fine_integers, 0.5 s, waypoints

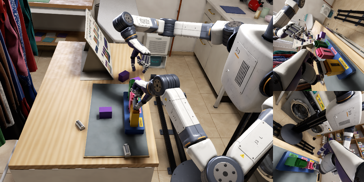R 502 -157 215, 12 40 -91, -95 30 0, 18, tips 15 24 124, 15 70 125, 7 43 74, -10 41 66, -22 39 60. L 524 12 163, 46 -2 -89, 0 100 -2, 26, tips 11 -19 124, 14 -74 125, 6 -45 63, -10 -43 56, -22 -42 51. Base. Camera 637 719 796, -12 -77 -62, -99 8 9
50191,-15667,21494,-16388,22333,3671,1816,1511,2363,12424,1511,7009,12513,653,4348,7422,-953,4053,6567,-2155,3915,5965,52390,1192,16279,-29,26630,-227,2603,1109,-1862,12365,1386,-7394,12509,637,-4538,6260,-980,-4274,5607,-2186,-4178,5077,0,0,0

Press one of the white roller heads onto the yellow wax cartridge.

50272,-15627,21521,-16333,22465,3526,1708,1452,2420,12447,1494,6995,12511,649,4360,7446,-953,4054,6580,-2141,3916,5971,52207,1263,15800,-464,25596,-433,1130,1681,-4865,11563,1844,-4432,11651,639,-4410,6347,-997,-4256,5598,-2110,-4059,5202,1,7,4
